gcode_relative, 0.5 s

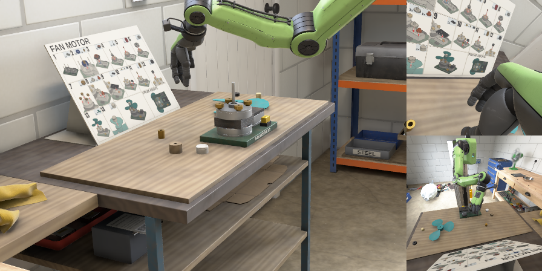R 505 -525 160, 0 0 -100, 7 -100 0, 32, tips 15 23 124, 23 71 126, 6 70 125, -10 40 66. Base. Camera 882 1048 491, -25 -92 -29, -96 27 -4

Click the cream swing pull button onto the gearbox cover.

G91 G1 X0.4 Y0.6 Z-0.4 A0.0 B0.0 C0.0 S32.0
M100 (base) 0.6 -0.1 -14.2
